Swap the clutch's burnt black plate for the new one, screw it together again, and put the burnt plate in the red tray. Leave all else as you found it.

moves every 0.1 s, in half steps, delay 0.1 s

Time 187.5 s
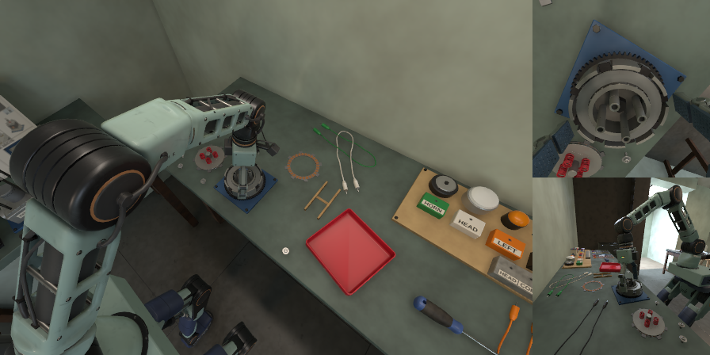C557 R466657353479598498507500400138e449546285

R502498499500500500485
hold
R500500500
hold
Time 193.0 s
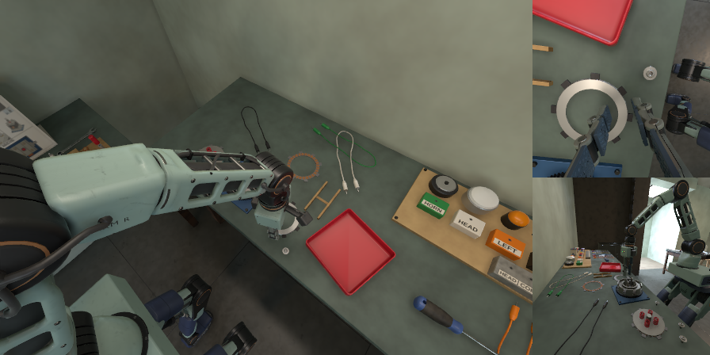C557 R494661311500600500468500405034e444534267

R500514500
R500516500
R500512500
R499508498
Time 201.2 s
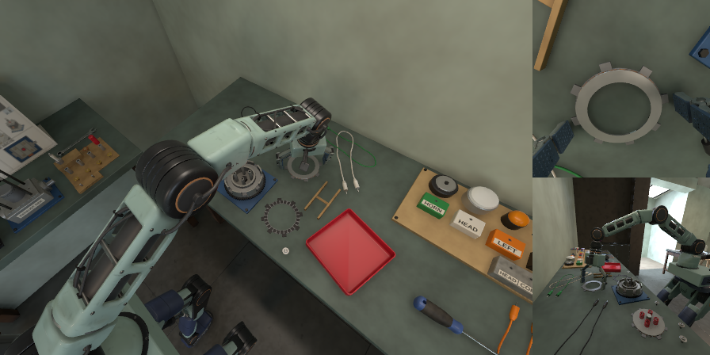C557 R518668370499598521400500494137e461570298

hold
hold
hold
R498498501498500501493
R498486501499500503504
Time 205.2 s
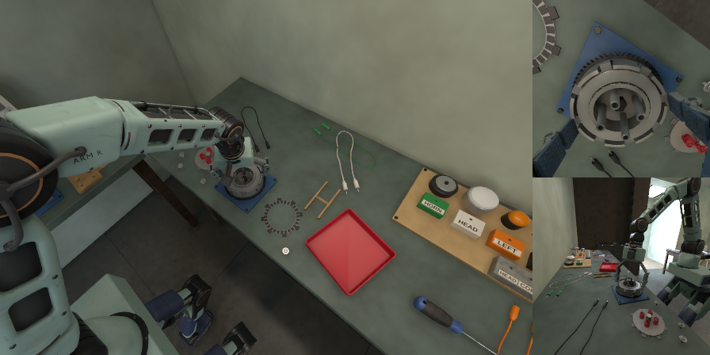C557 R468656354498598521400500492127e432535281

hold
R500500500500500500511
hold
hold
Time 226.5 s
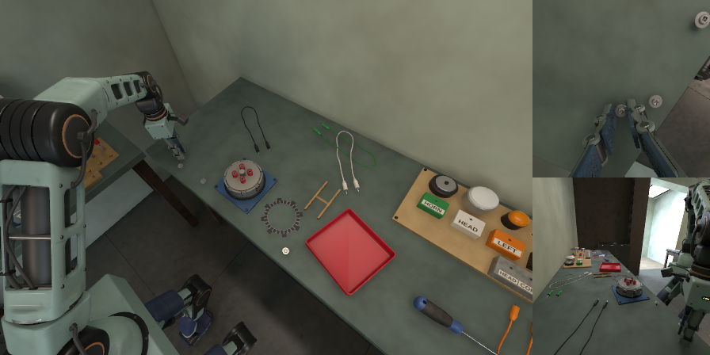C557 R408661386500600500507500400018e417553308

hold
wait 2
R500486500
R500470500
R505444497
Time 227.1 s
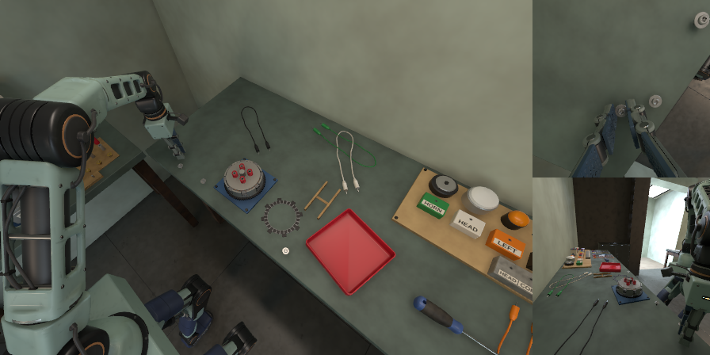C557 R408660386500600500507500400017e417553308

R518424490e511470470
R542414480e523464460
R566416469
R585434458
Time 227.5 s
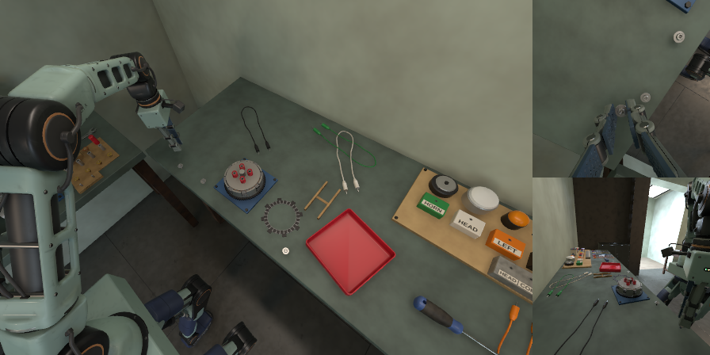C557 R412645384500600500507500400017e419546302

R601456452
R608476449500500500500
R610488448
R610494448
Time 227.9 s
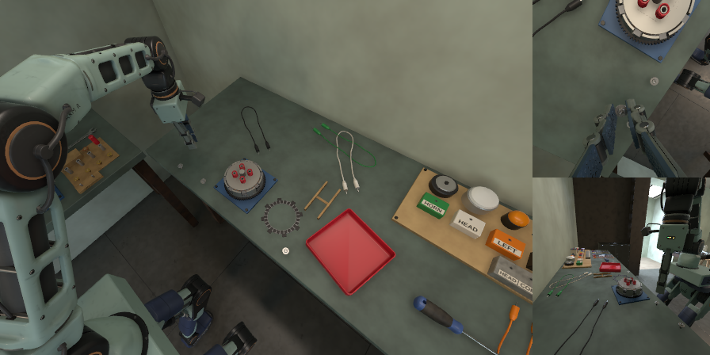C557 R433635374500600501507501400017e426538290

R613500448
R614506447
R610510448
R595514454
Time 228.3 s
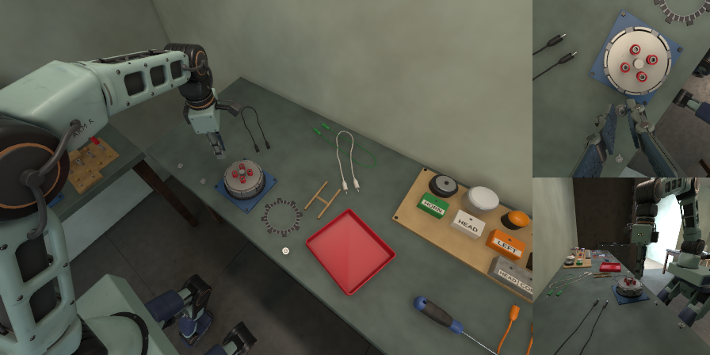C557 R457634362500600501508501400017e433536283

R577518464
R548524479
R520524491
R505514497
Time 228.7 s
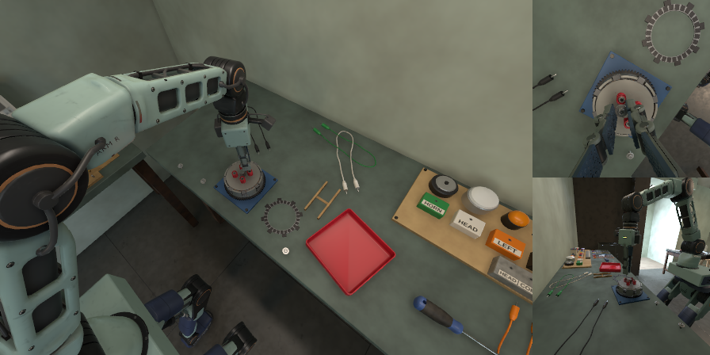C557 R474638353500600500508500400017e439537280

R502504499
R500500500
hold
hold
R498504501
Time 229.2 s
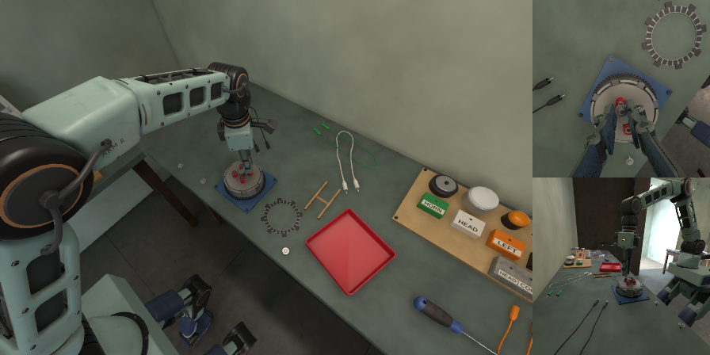C557 R475640353500600500507500400017e439537280

R498510501e509504499
R500512500
R503512501
R501510502
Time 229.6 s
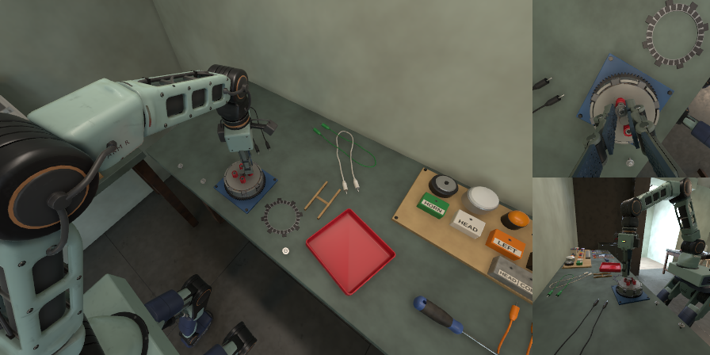C557 R475642353500600500507500400017e440538280

R498510501
R500510500
R500508500
R500506500
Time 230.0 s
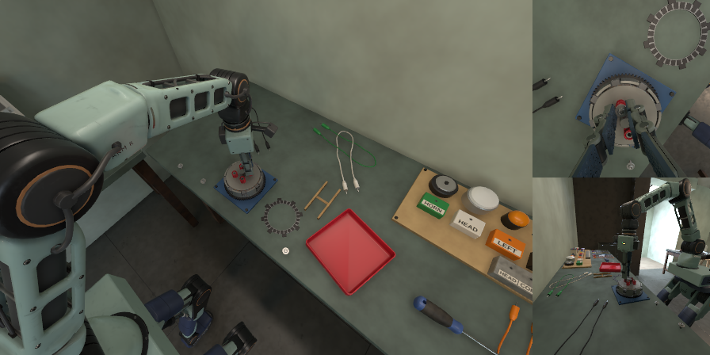C557 R475644353500600500507500400017e441538281

hold
hold
R500502500500500500511
hold
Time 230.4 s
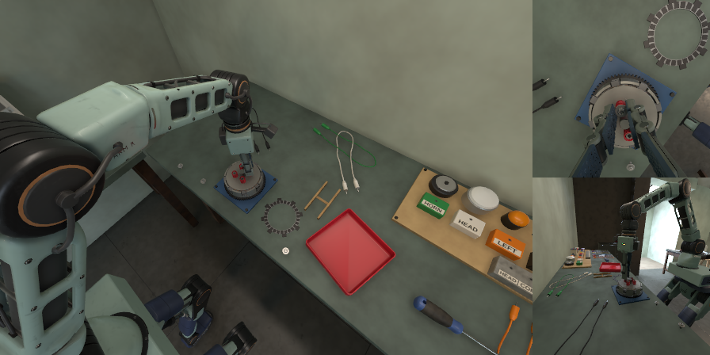C557 R475645353500600500507500400017e441539281

hold
hold
hold
hold
R500488500
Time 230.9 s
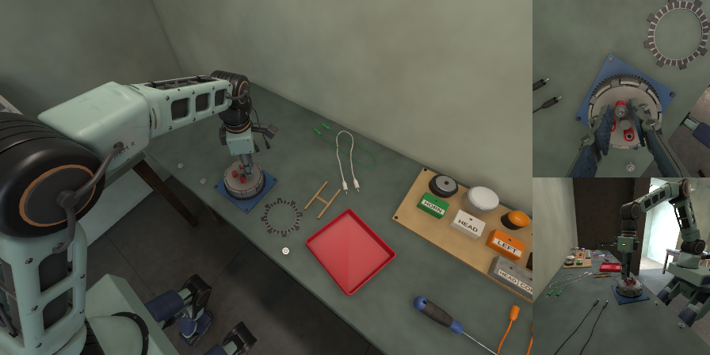C557 R475645353500600500507500400028e441539281

R502476496
R510468476
R522474451
R537486423
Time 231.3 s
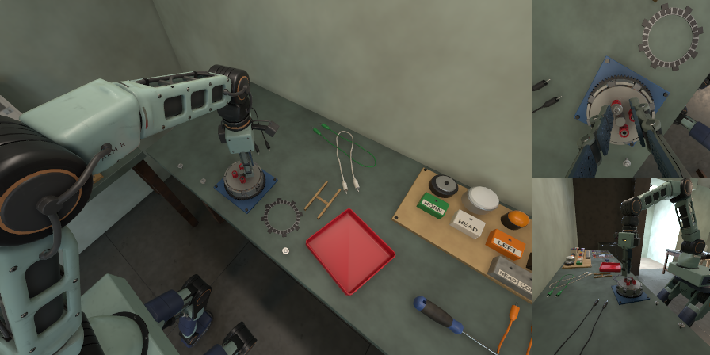C557 R476640350500600500508500400028e440537279

R545502403
R548512391
R548514391
R548514391
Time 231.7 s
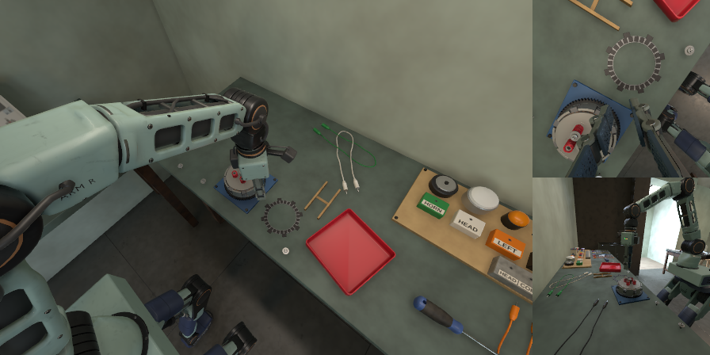C557 R485640328500600500508500400028e438531267

R548514391
R548522394
R544532399500500500500
R534548423
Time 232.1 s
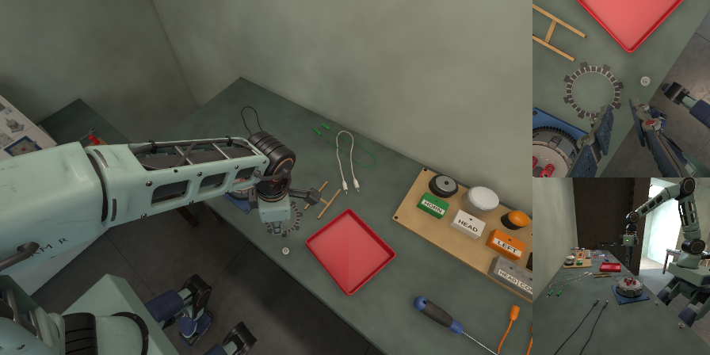C557 R495645305500600501507501400028e438528258

R523560450
R512554475
R503534491
R499516498
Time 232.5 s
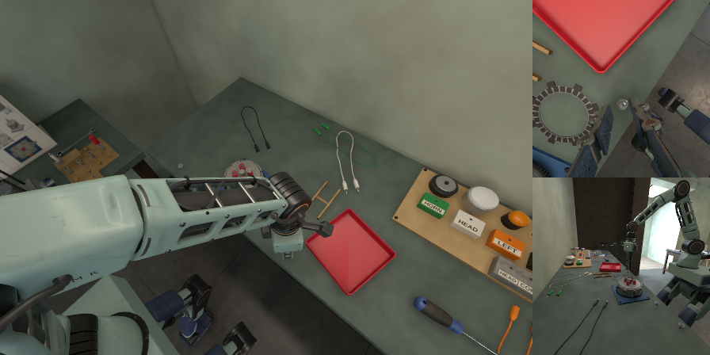C557 R499656295500600501508501400028e443530256

hold
hold
hold
R500508500
R500518500
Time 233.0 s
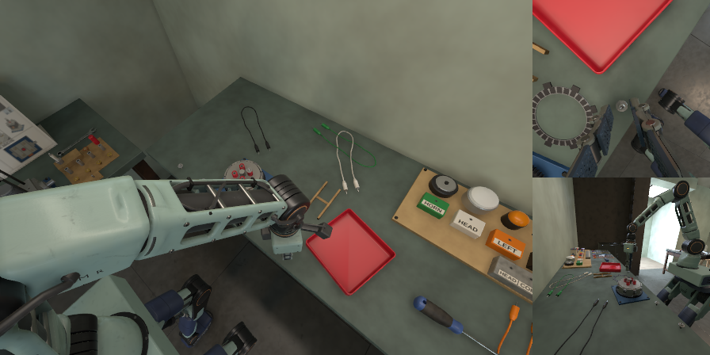C557 R499657295500600500508500400028e444531257

R500524500
R500520500
R500512500
hold
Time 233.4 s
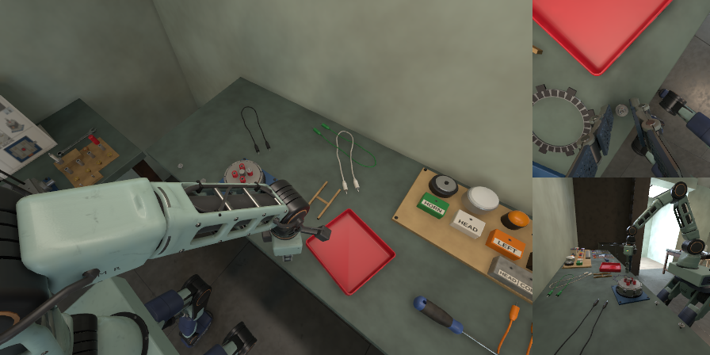C557 R499662295500600500508500400028e446532258

R500500500
hold
R500500500500500500472
hold
hold
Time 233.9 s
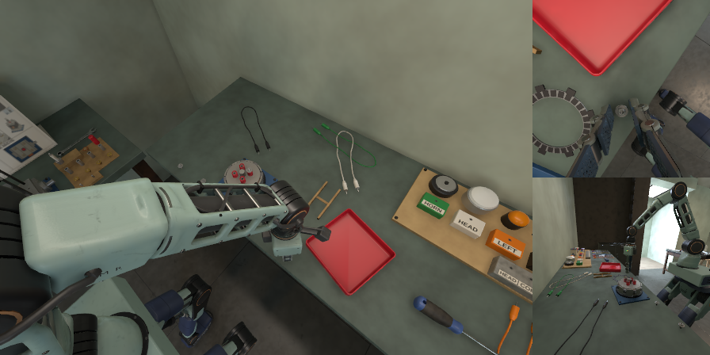C557 R499662295500600500508500400023e446532258

hold
hold
hold
R500488500
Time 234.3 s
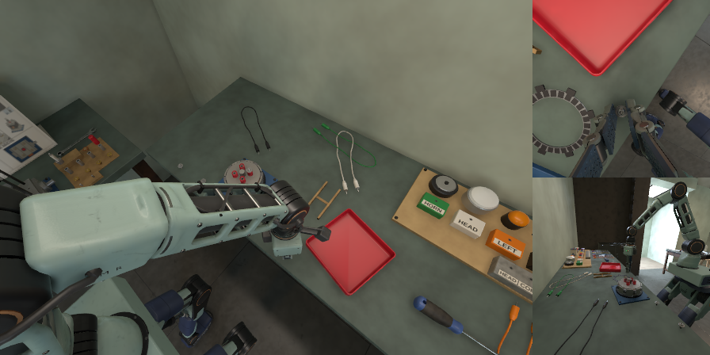C557 R499662295500600500508500400017e446532258

R500472500
R498450504
R492430513
R478416532
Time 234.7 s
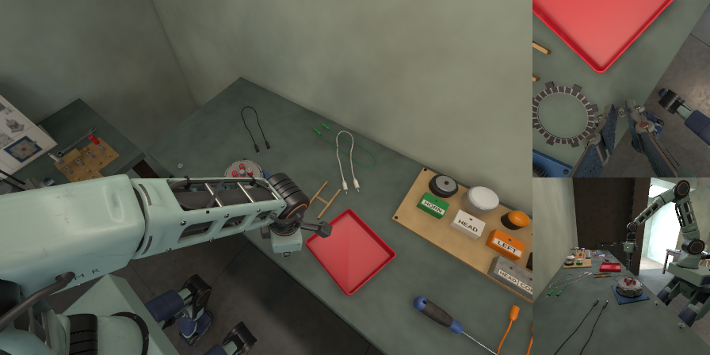C557 R499654296500600501507501400017e443530257

R467414550
R454430571e470488502
R445450585499500503500
R439470594
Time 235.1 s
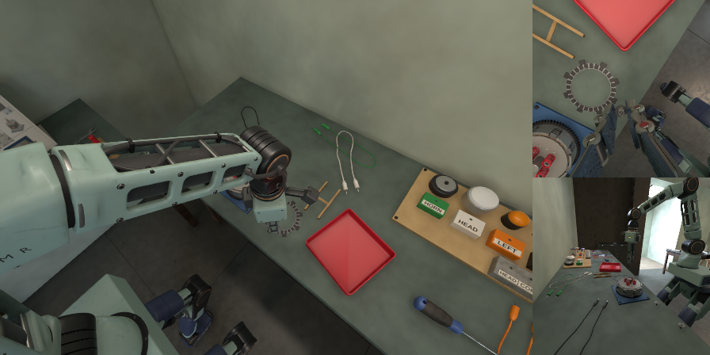C557 R493639306501600500507500400017e434526256

R435486596
R434496597
R435502599500500500500
R436504598
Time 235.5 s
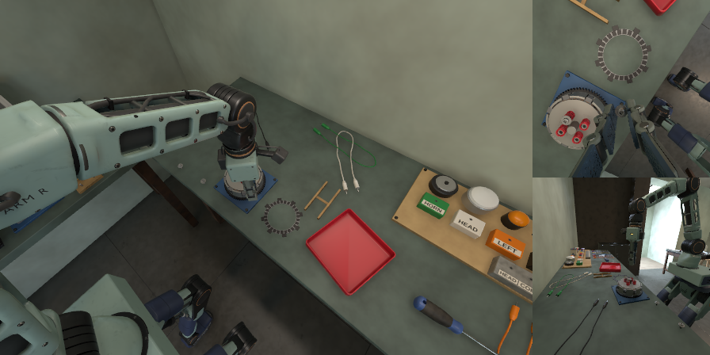C557 R477634330500600500507500400017e433528263

R439508594
R447514581
R455522565
R473524538
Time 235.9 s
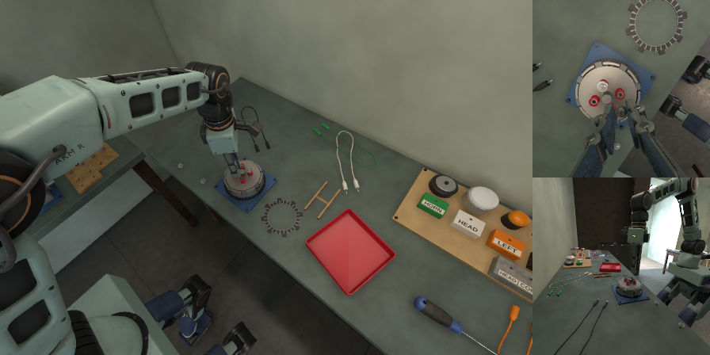C557 R465636349500600499507499400017e434532274

R490522517
R499514503
hold
hold
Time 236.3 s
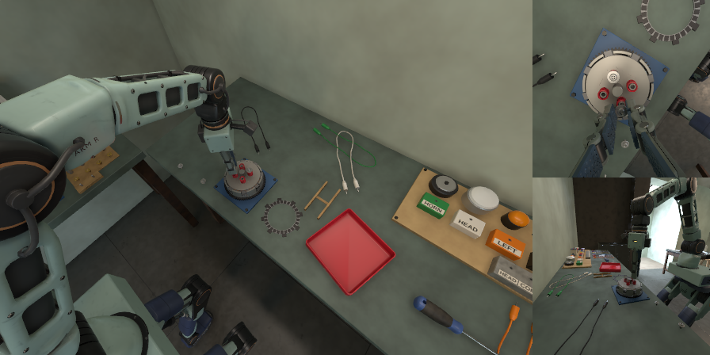C557 R463640353500600500507500400017e435534278

R500498500
R500500500
R500504500
R500510500
R500512500
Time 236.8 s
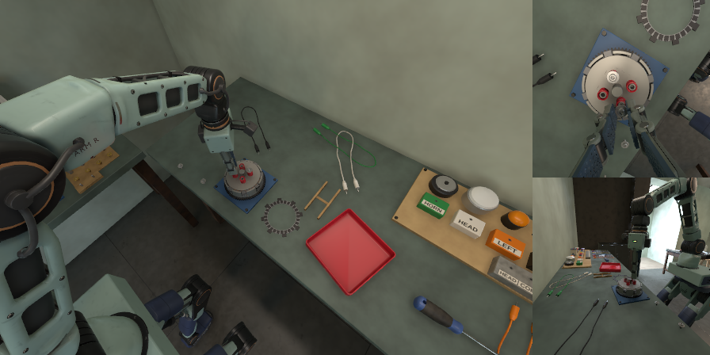C557 R463641352500600500507500400017e435534278

R500510500
R500510500
R500510500
R500510500
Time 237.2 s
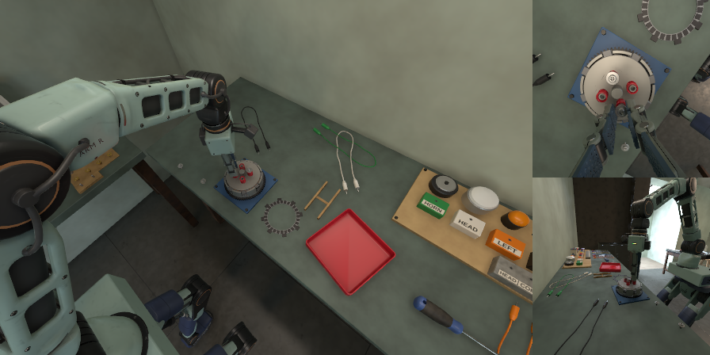C557 R463643352500600500507500400017e435535279

R500508500
R500506500
hold
hold
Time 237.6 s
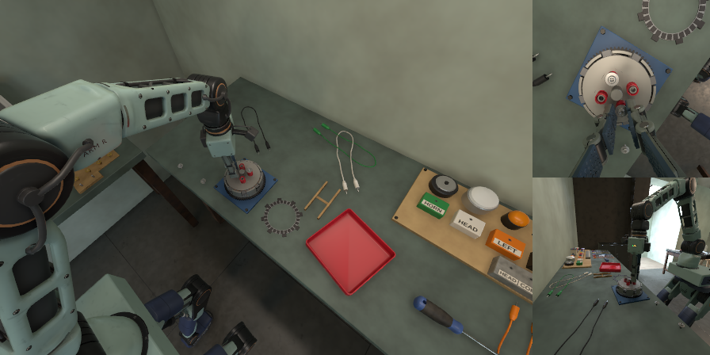C557 R463645352500600500507500400017e436535279

R500500500500500500511
hold
hold
hold
hold
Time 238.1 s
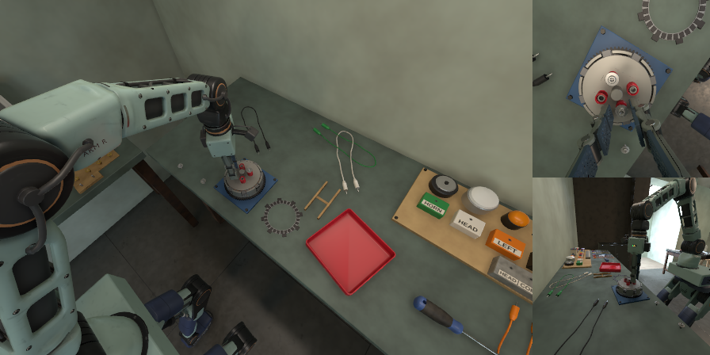C557 R463645352500600500507500400028e436535279

hold
R500488500
R497474502500496500500
R480468502500470500500
R461474503500442500500e497492485
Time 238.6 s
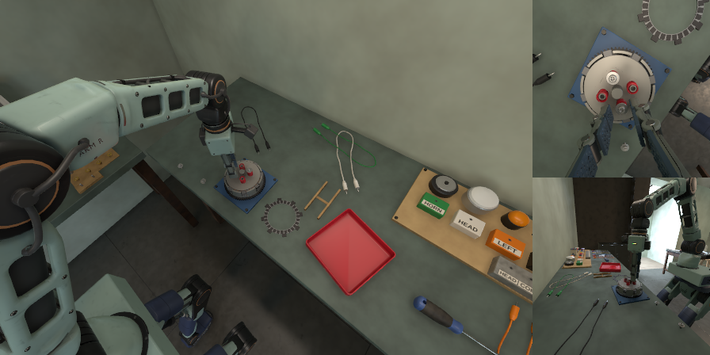C557 R462642353500600500509500400028e435534278

R446488506500422500500
R437500507500408500500
R434508507500402500500
R434512507500402500500
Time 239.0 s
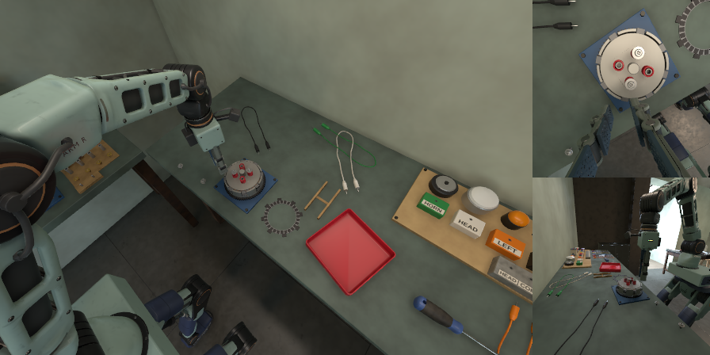C557 R451639354500600500560500420028e434533276

R434524507499402503500
R435538508499406503500
R447556505500424500500
R462568505500444500500e522524528
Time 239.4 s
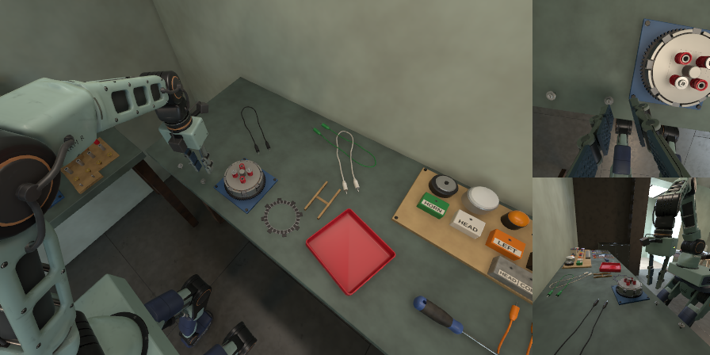C557 R437644356500600500598500480028e434534278

R481558501501470502500
R496538501501490502500
R499516498
hold
